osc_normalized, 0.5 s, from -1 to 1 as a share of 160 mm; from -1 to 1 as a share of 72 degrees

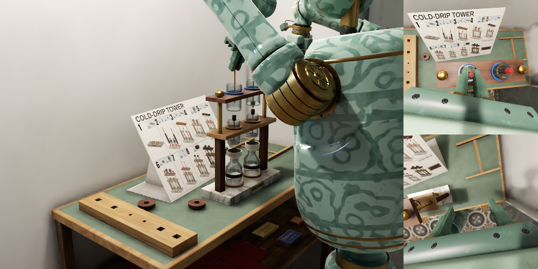R 443 -424 379, 18 0 -98, -1 -100 0, 71. L 450 -67 418, 49 -15 -86, -27 -96 1, 11. Base. Camera -297 960 564, 63 -73 -27, -76 -65 -2

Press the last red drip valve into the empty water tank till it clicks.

[0.000, 0.000, 0.000, 0.000, 0.000, 0.000, -0.29, 0.009, -0.005, -0.028, 0.004, 0.010, 0.000, 0.99, 0.000, 0.000, 0.000]
